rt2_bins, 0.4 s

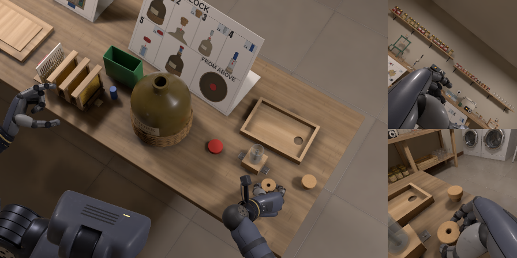R 546 -266 32, 67 21 -71, 30 -95 0, 26, tips 15 19 125, 15 75 126, 6 44 75, -10 40 66, -22 39 60. L 402 312 380, 48 -88 5, -78 -45 -42, 51, tips 15 -1 124, 15 -92 126, 6 -43 75, -10 -40 67, -21 -39 60. Camera -156 -252 1709, 42 14 -89, 37 -93 3

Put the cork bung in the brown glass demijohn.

0 128 128 128 128 128 128 239 133 168 110 134 91 109 128 128 124 128 128 124 129 128 124 128 128 128 128 128 128 119 128 128 128 128 128 128 128 128 128 128 128 128 128 128 128
